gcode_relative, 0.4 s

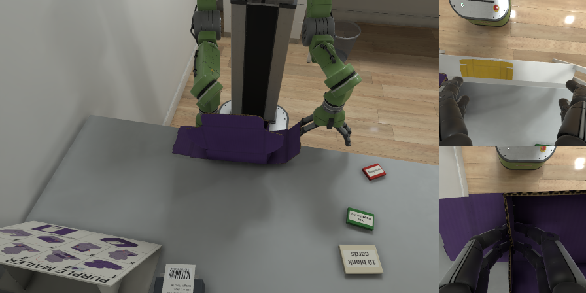R 542 -92 817, 1 0 -100, -4 100 0, 0, tips 18 -5 145, 18 9 145, -18 5 145, -18 -8 146. L 479 278 843, 4 1 -100, -5 100 0, 126, tips 18 91 134, 18 -88 138, -18 -84 140, -18 89 138. Base. Camera 1117 86 1643, -55 -15 -82, -21 98 -3

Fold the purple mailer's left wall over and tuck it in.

T1 G91 G1 X0.0 Y0.0 Z0.0 A0.0 B0.0 C0.0 S0.2
T2 G91 G1 X16.1 Y-43.5 Z9.8 A-0.2 B-1.7 C0.0 S126.1
T2 M100 (thumb) 0.0 -11.2 7.4
T2 M100 (index) 0.0 12.6 5.6
T2 M100 (middle) 0.0 12.0 5.5
T2 M100 (ring) 0.0 -12.6 5.2
